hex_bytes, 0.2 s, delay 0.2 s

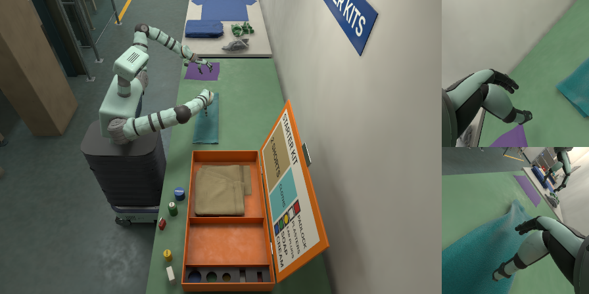R -89 1164 1373, 3 100 0, -2 0 100, 81, tips 12 -10 103, 18 89 104, 3 89 105. L -100 1087 1687, 26 96 0, -96 26 -1, 50, tips 13 -8 104, 18 -71 105, 3 -71 105. Base. Camera 1238, 0 74 67, 100 0 0

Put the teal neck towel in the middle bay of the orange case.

7F98188E0800800800000800800800800800800800800800800800800800800800604800800800800800800800800800800800800
